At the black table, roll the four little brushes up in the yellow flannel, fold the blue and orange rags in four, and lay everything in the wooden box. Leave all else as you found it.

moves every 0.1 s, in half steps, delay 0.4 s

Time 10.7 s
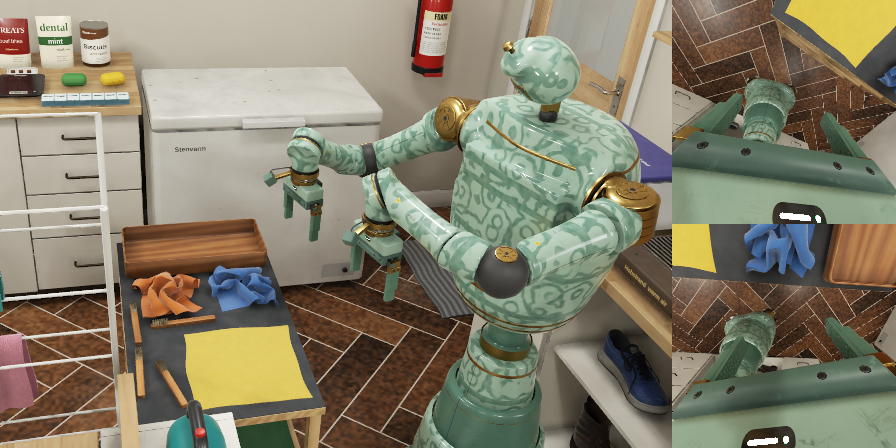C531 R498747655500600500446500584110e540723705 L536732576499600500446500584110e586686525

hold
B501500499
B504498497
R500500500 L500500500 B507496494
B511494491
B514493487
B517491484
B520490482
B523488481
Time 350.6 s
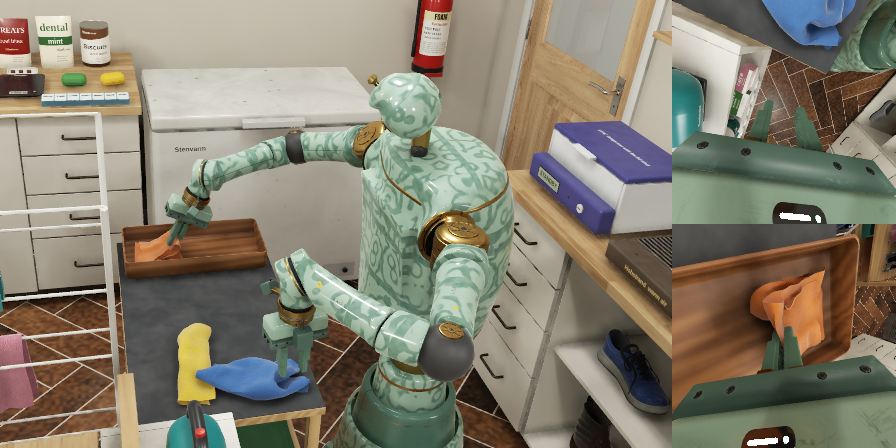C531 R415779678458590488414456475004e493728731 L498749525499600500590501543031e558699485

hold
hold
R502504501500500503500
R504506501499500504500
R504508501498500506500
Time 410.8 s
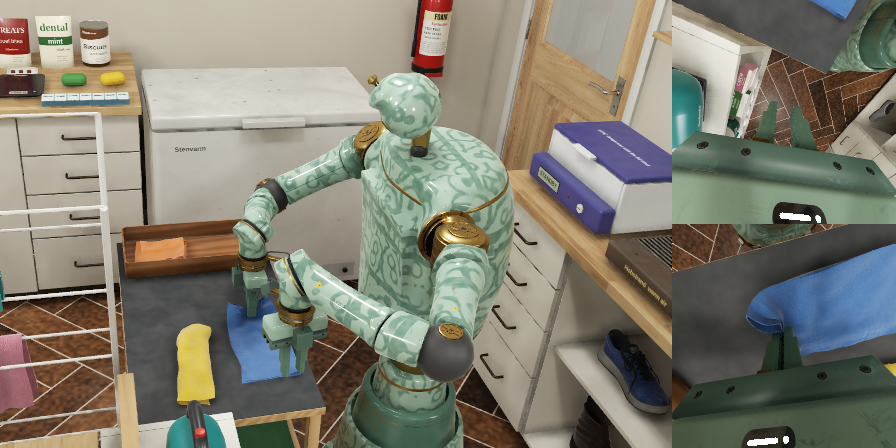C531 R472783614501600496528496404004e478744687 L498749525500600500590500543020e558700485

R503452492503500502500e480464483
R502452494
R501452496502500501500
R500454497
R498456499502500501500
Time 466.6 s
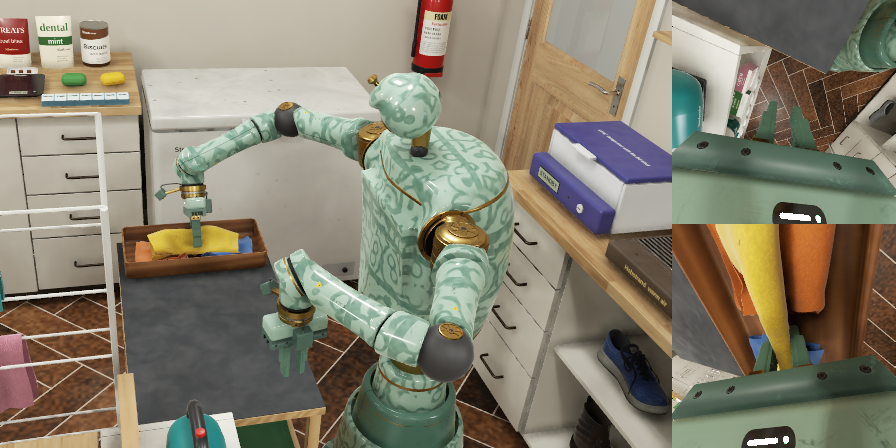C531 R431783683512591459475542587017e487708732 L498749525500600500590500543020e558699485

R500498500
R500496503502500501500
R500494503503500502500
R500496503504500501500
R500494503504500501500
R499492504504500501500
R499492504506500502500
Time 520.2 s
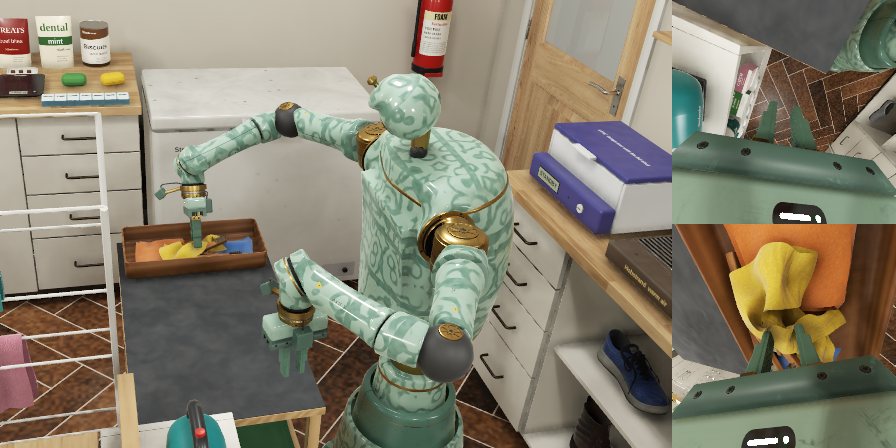C531 R431780679511591460475541588031e486709732 L498749525500600500590500543020e558700485

hold
R501500498504500501497
R501498498504500501500
R501498498504500501497
R501498498506500502500
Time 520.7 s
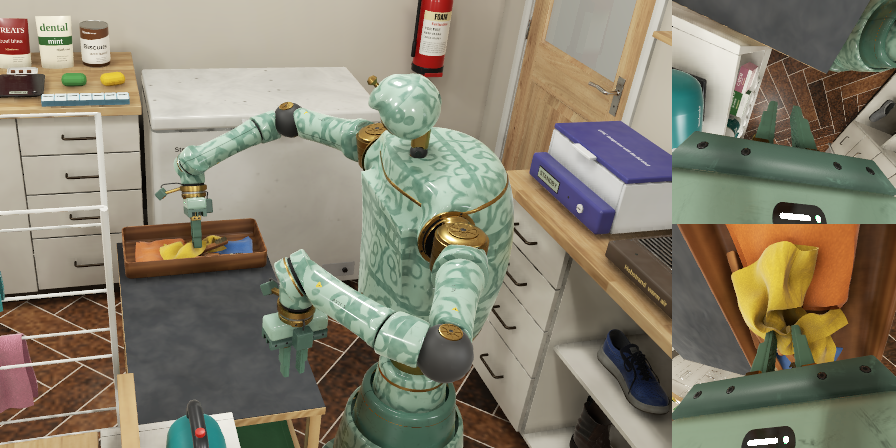C531 R431780679511591460475541588022e486708732 L498749525500600500590500543020e558700485

R500498497505500503497
R501498498503500502500
R501498498504500501497
hold
R501500498502500501497
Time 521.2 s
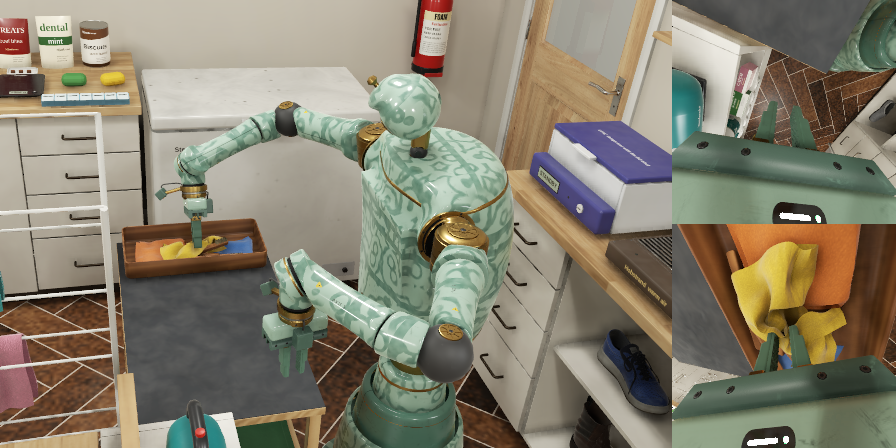C531 R432780678510593464474537589014e486708731 L498749525500600500590500543020e558700485

hold
R500500500500500500497
hold
hold
hold
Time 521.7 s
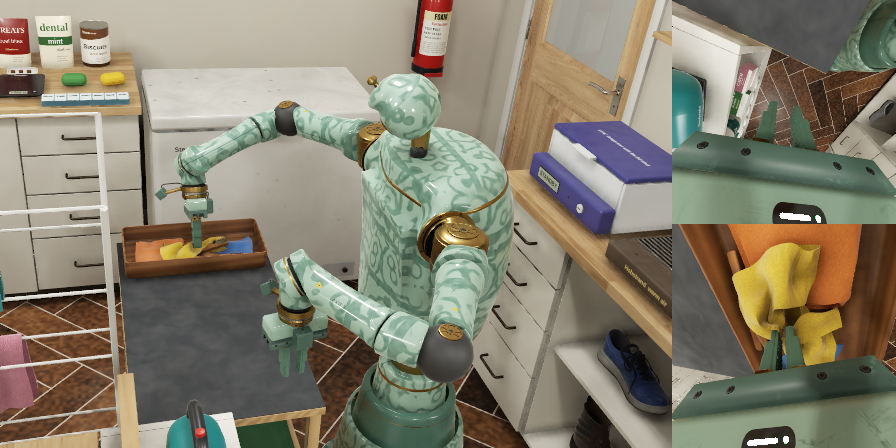C531 R432779678509594467474535590007e486707731 L498749525500600500590500543020e558700485

R502498501
R502496501
R500492500
R499488502502500501500
R498484506504500501500
R499480509504500501500
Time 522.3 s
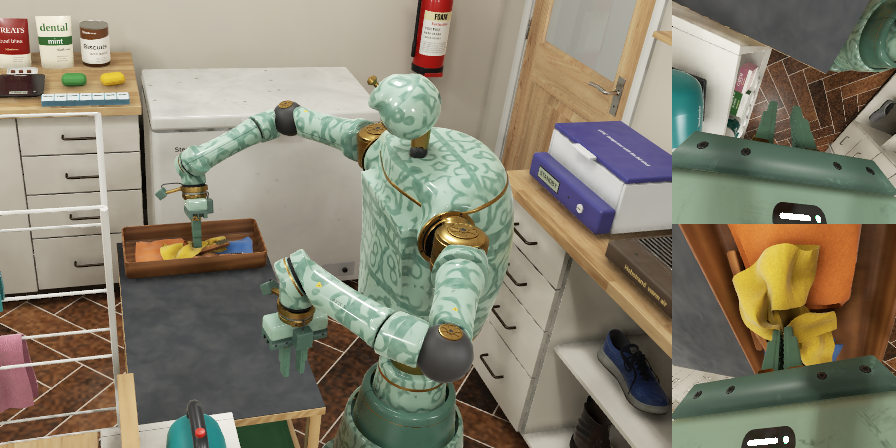C531 R432779678509594467474535590003e486707731 L498749525500600500590500543020e558700485

R499478509504500501500
R499476509506500502500
R499474509508500503500
R499474509508500503500
R497474510506500502500
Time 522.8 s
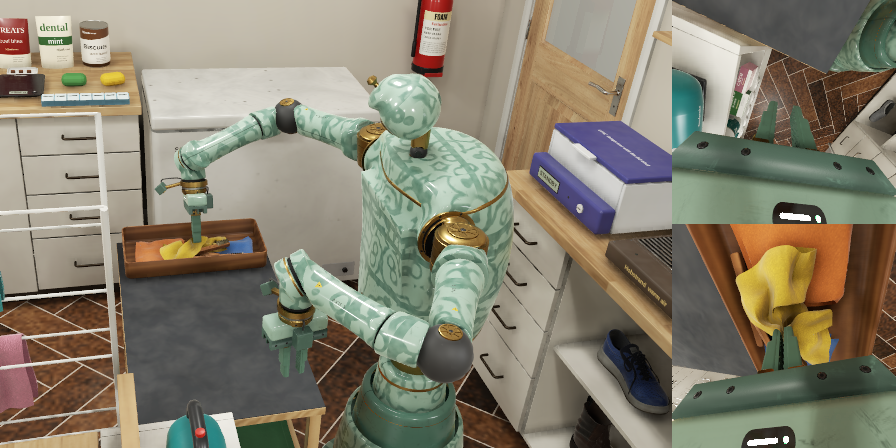C531 R431775679509595470474532591003e486705732 L498749525500600500590500543020e558700485

R497476510506500502500
R497474508506500502500
R498474506506500502500
R500472507506500502500
R500472507507500500500
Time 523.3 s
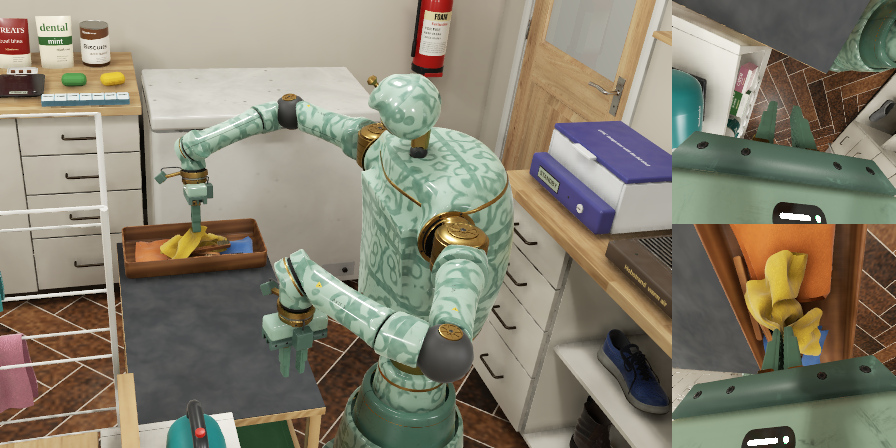C531 R431768682507597476473525593003e487702733 L498749525500600500590500543020e558700485

R499470509506500502500
R500470507506500502500
R500468507506500502500
R500470507506500502500
R500470507506500502500
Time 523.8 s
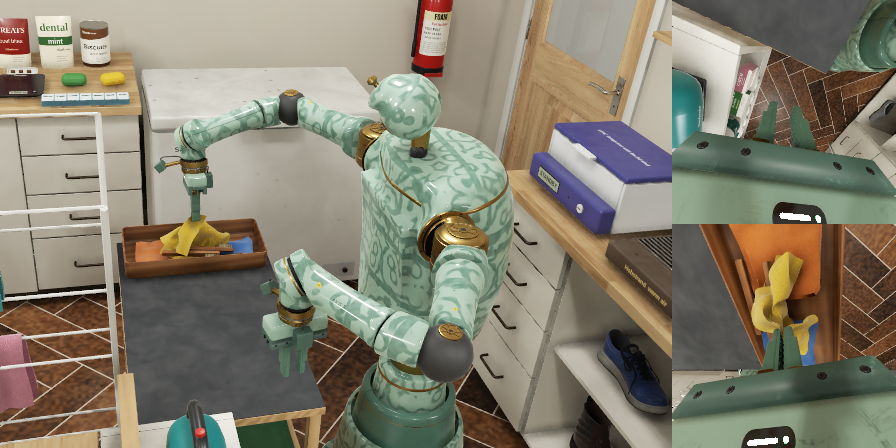C531 R430762683505598481473520594003e487700733 L498749525500600500590500543020e558700485

R500470507506500502500
R498472506504500501500e498480496
R498474506504500501500e498480496
R501476506504500501500e498486496
R501480506504500501500e502496501
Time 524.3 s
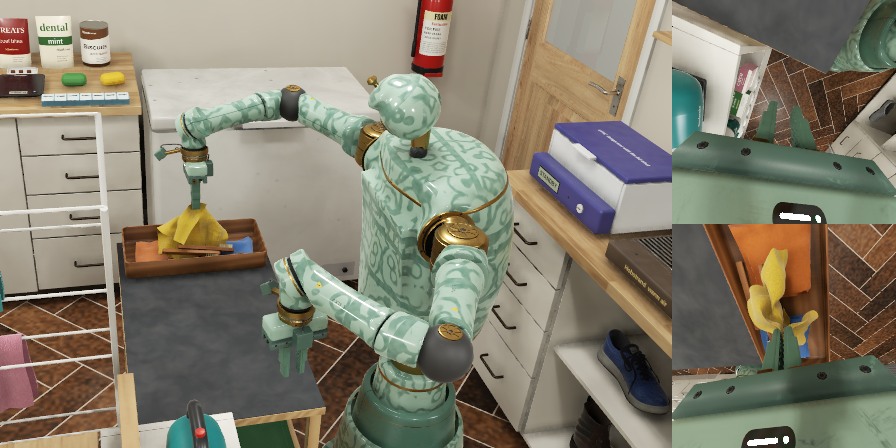C531 R430754685503599486473514595003e488697733 L498749525500600500590500543020e558700485

R499484504504500501500
R499490504
R500490500502500501500
hold
hold
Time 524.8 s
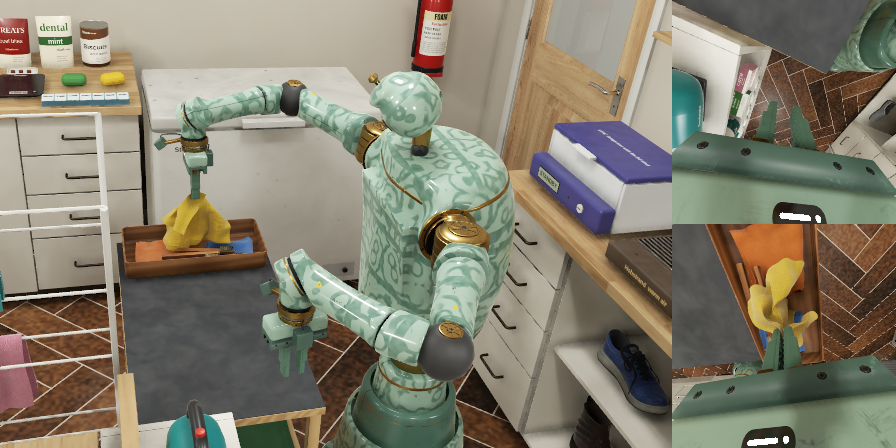C531 R430748687503599490473510596003e488693733 L498750525500600500590500543020e558699485

hold
hold
hold
hold
hold
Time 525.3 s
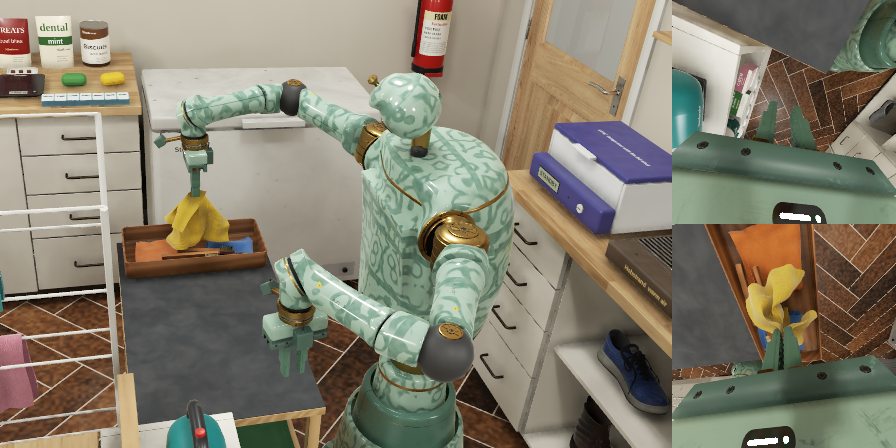C531 R430746687502600491473509596003e487693733 L498749525500600500590500543020e558700485

hold
hold
hold
hold
hold
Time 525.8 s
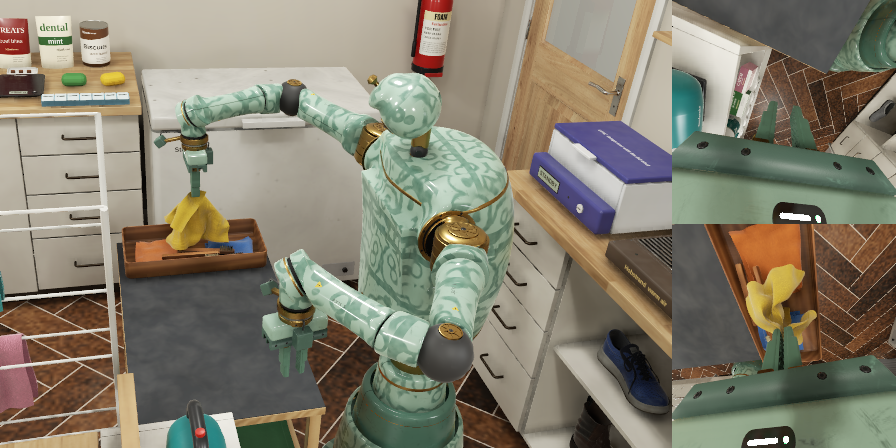C531 R430747687502600491473509596003e487693733 L498749525500600500590500543020e558700485

hold
hold
hold
hold
hold
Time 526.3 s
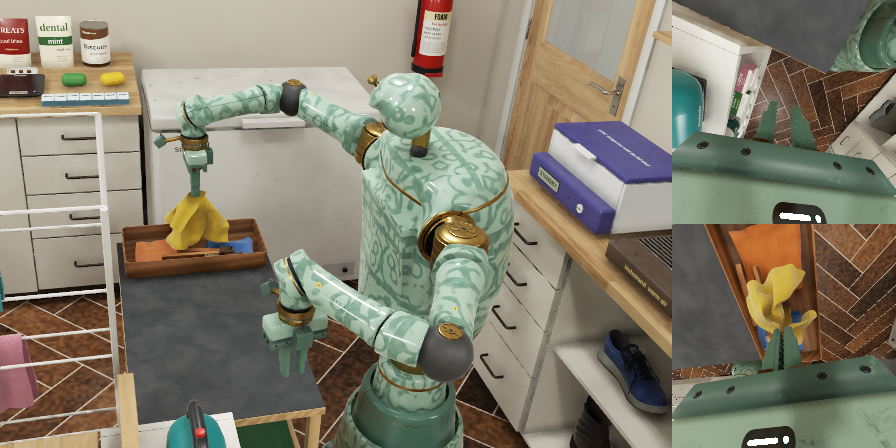C531 R430747687502600491473509596003e487693733 L498749525500600500590500543020e558700485

hold
R502488501
R501478498502500501500
R502470497502500504500
R502466497504500505500
R502462497504500505500
R502460497505500503500
R503460495505500503500
R503460495502500504500
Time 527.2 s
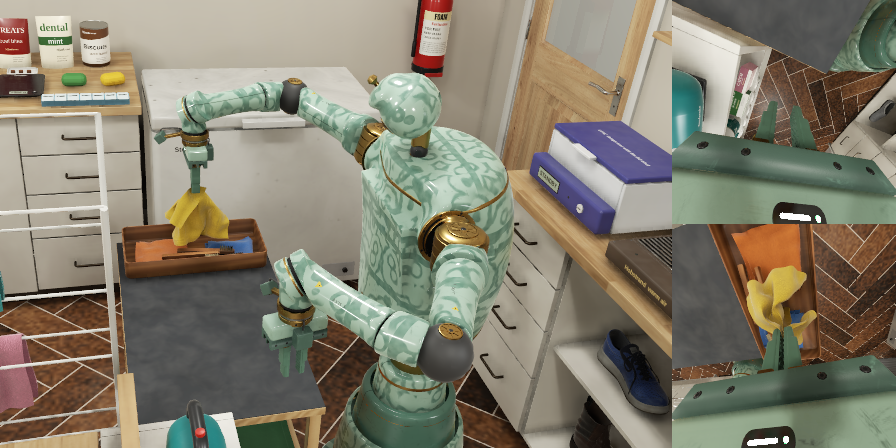C531 R430743687501600492472508596003e488692733 L498749525500600500590500543020e558700485

R503462495502500504500
R505462493502500504500
R505464489502500504500
R506464485
R510464480500498503500
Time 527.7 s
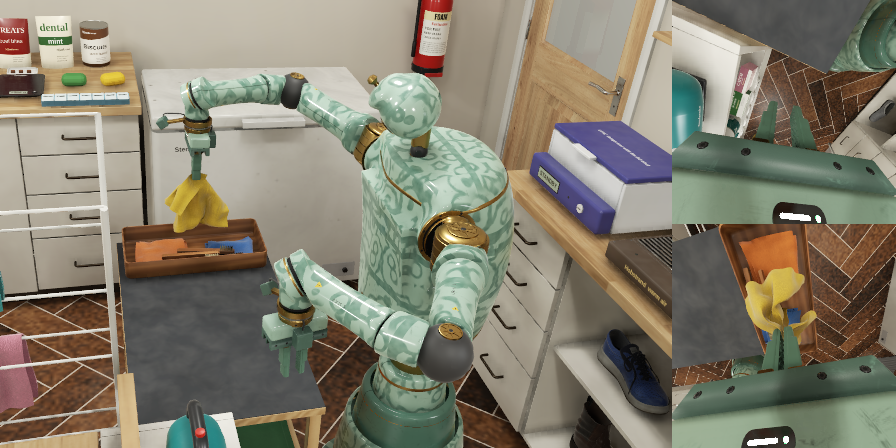C531 R430732686497600495472504596003e488688732 L498749525500600500590500543020e558700485

R511464474500496503500
R512466469502494504500
R513470465500494503500
R514476463500494503500
R516482460502494501500
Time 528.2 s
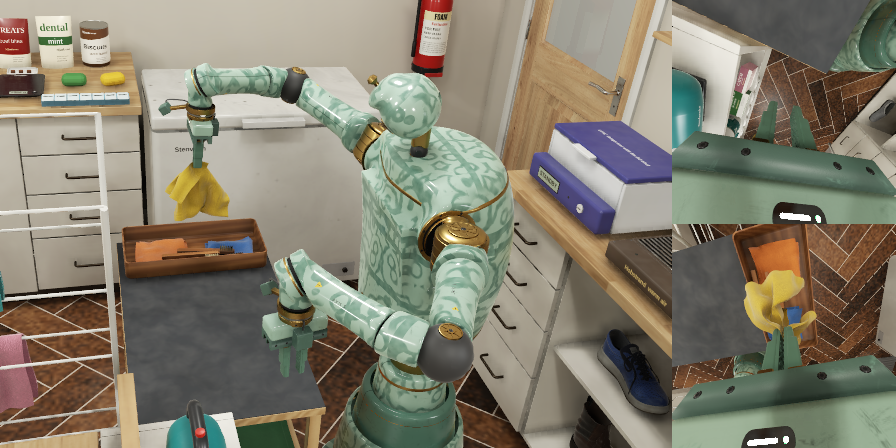C531 R432723682494600497472502596003e488683731 L498749525500600500590500543020e558700485

R516488457500492500500
R516494453500490500500
R518496447500488500500
R521496443500488500500
R521496439500486500500
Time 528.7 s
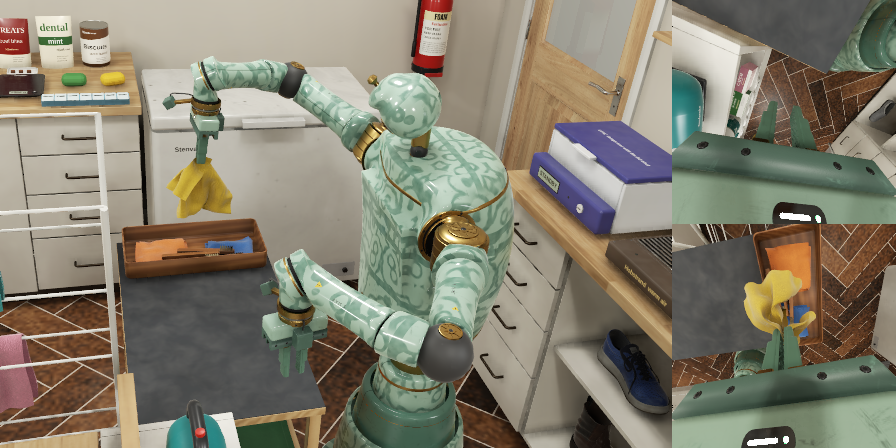C531 R435716673492600497466500594003e485679727 L498749525500600500590500543020e558700485

R521498436500486500500
R522498435502486501500
R522498435502486501500
R522498437500486500500
R521498439500486500500
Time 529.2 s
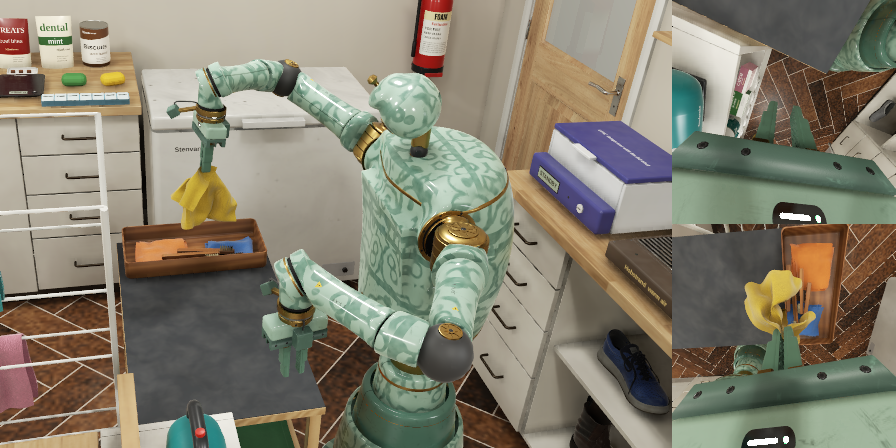C531 R440714658492600497456499590003e481675720 L498749525500600500590500543020e558700485

R520500441500486500500
R520502441500488500500
R520506441500488500500
R521508439500488500500
R521510439500490500500
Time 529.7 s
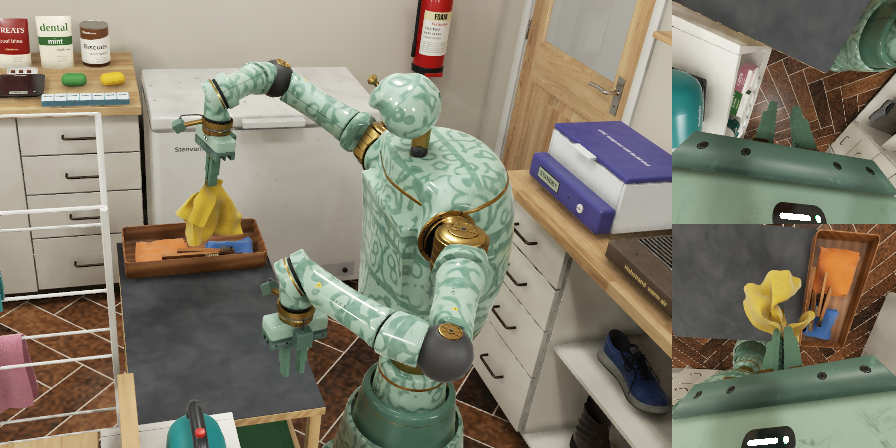C531 R446714641492600497445498584003e476672708 L498749525500600500590500543020e558700485

R521512439500490500500
R520512441500490500500
R518512444502490501500
R518512451499490502500
R517510456499492502500
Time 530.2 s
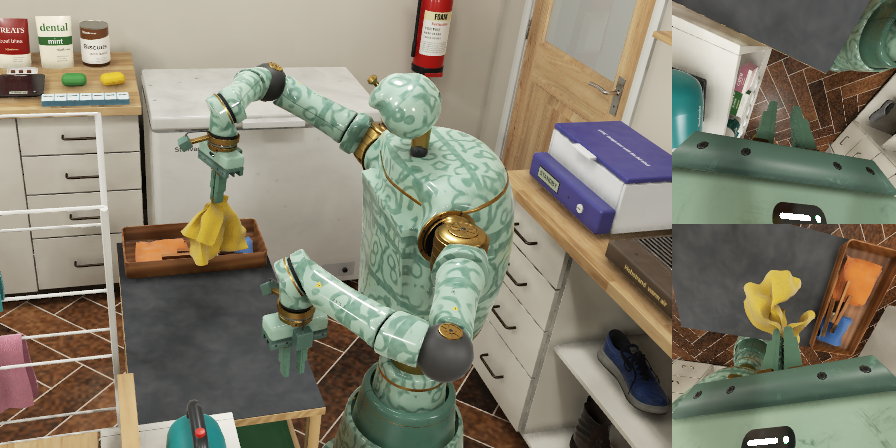C531 R451716623492600497436497577003e472670692 L498749525500600500590500543020e558700485

R513508465500494500500
R510506473500496500500
R508502486
hold
R502498501
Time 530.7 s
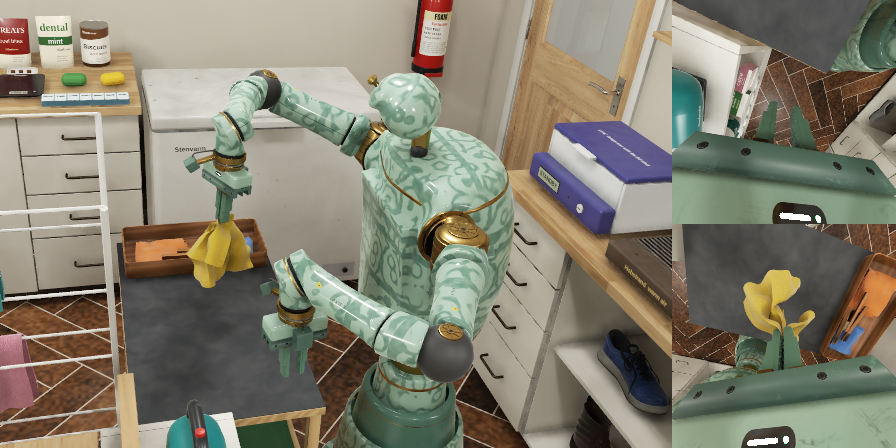C531 R455719610492600497430496571003e470671683 L498749525500600500590500543020e558700485

R500500500500498500500
R500500500
hold
hold
hold
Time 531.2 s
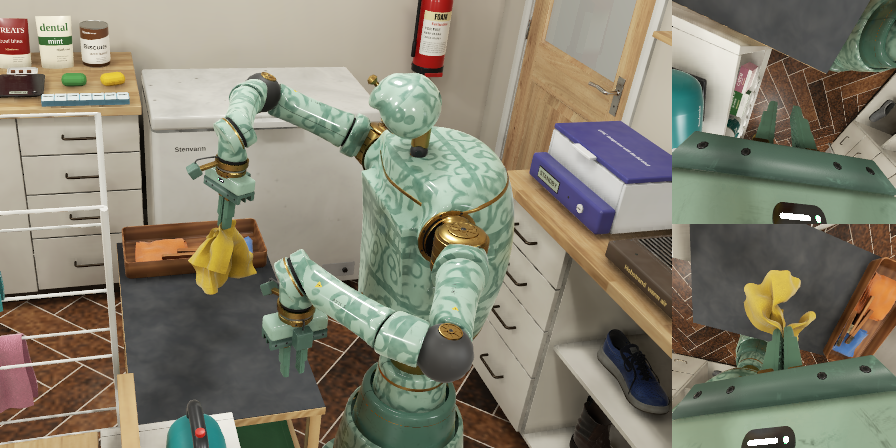C531 R457720606492600497429496570003e470671679 L498749525500600500590500543020e558700485

hold
hold
hold
hold
hold
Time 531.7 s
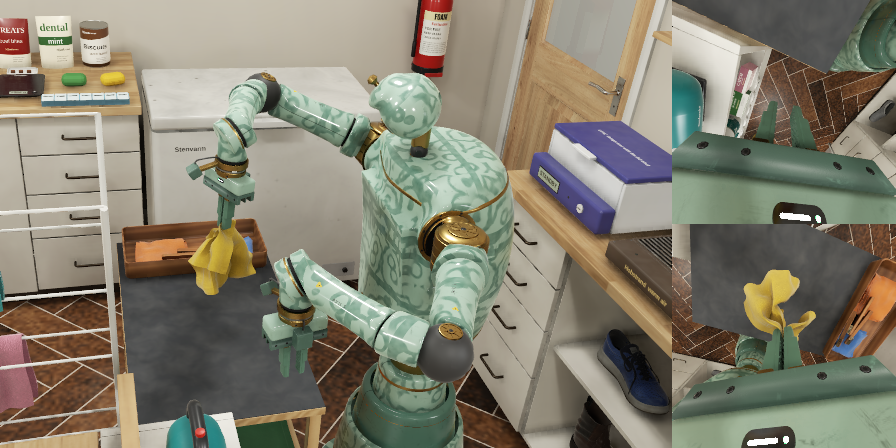C531 R457720606492600497428496569003e470671679 L498749525500600500590500543020e558700485

hold
hold
hold
hold
hold
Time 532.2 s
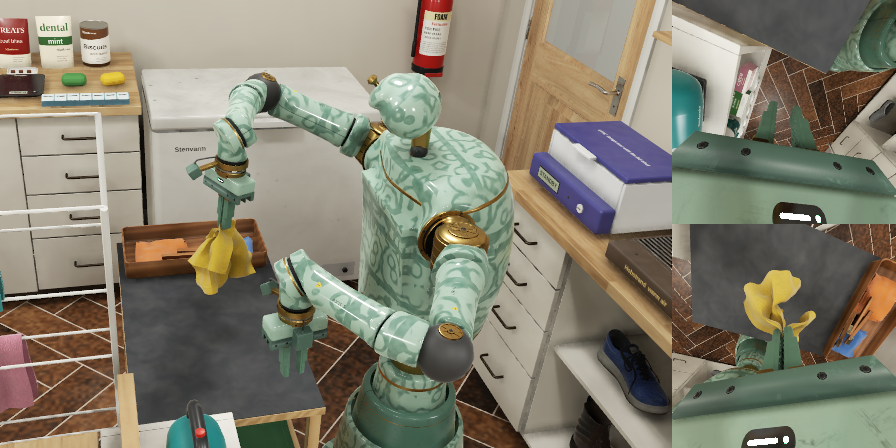C531 R457720606492600497428496569003e470671679 L498749525500600500590500543020e558700485

hold
hold
hold
hold
hold
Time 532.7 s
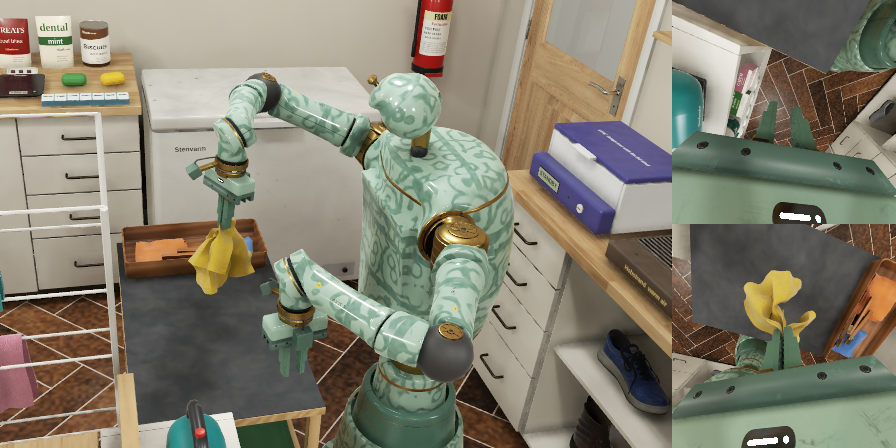C531 R457720606492600497428496569003e470671679 L498749525500600500590500543020e558700485

hold
hold
L497496510498494506520
L493492520496490512500
L493490527496488517500
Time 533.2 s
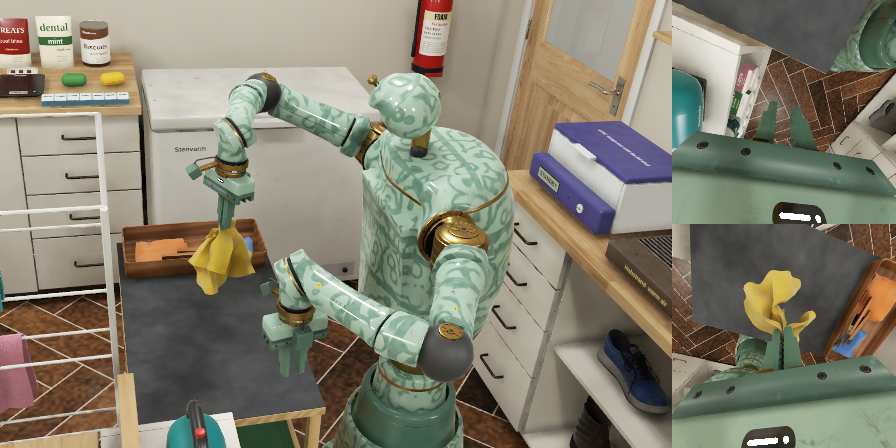C531 R457720606492600497428496569003e470671679 L498749525500600500590500543020e558700485

L494490530497486518500
L491488533498484520500
L489486536497484522500
L488486538498482523500
L487486540498482523500
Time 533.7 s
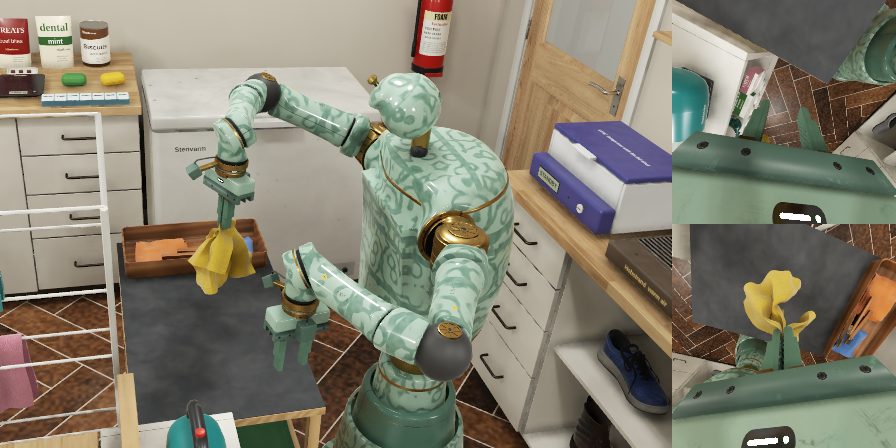C531 R457720606492600497428496569003e470671679 L497748529491600497586510550040e557699485

L488486541499482526500
L488486541500482527500
L487486540501482526500
L486488537501482523500
L491492523500490514500
